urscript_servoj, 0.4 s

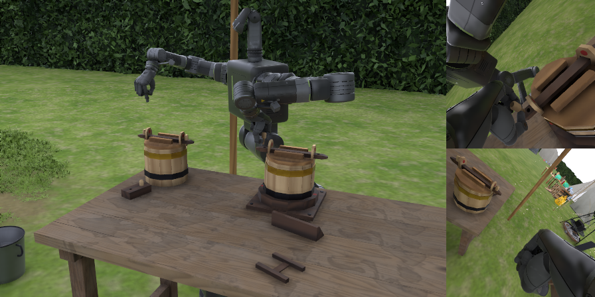R joints 95 79 -77 116 99 -67 -3, 419 -301 252, 1 0 -100, 77 64 0, 0, tips 22 44 80, 18 48 125, 6 44 75, -10 40 66, -22 39 60. L joints 57 106 -54 125 134 -105 -120, 159 387 204, -3 -7 -100, 81 59 -6, 0, tips 17 -37 106, 19 -55 108, 7 -44 66, -10 -42 59, -22 -41 53. Torso joints 283. Base. Camera 799 1650 638, -35 -89 -31, -93 36 0
servoj([1.6661, 1.3856, -1.3383, 2.0217, 1.7282, -1.1685, -0.0470]) # right
rq_move(255) # right
set_thumb([0.022, 0.044, 0.080]) # right
set_index([0.018, 0.048, 0.125]) # right
set_middle([0.006, 0.044, 0.075]) # right
set_ring([-0.010, 0.040, 0.066]) # right
set_little([-0.022, 0.039, 0.060]) # right
servoj([0.9930, 1.8494, -0.9506, 2.1804, 2.3389, -1.8341, -2.0867]) # left
rq_move(255) # left
set_thumb([0.017, -0.037, 0.106]) # left
set_index([0.019, -0.055, 0.108]) # left
set_middle([0.007, -0.044, 0.066]) # left
set_ring([-0.010, -0.042, 0.059]) # left
set_little([-0.022, -0.041, 0.053]) # left
set_torso([0.283])
set_base([0.000, 0.000, 0.0000])

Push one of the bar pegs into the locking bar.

set_thumb([0.022, 0.045, 0.080]) # right
set_index([0.017, 0.048, 0.125]) # right
set_ring([-0.010, 0.040, 0.067]) # right
servoj([0.9714, 1.8283, -0.9462, 2.1801, 2.3179, -1.8613, -2.0436]) # left
set_thumb([0.018, -0.039, 0.105]) # left
set_index([0.019, -0.053, 0.107]) # left
set_ring([-0.010, -0.042, 0.058]) # left
set_little([-0.021, -0.041, 0.053]) # left
set_base([0.000, 0.000, -0.0001])
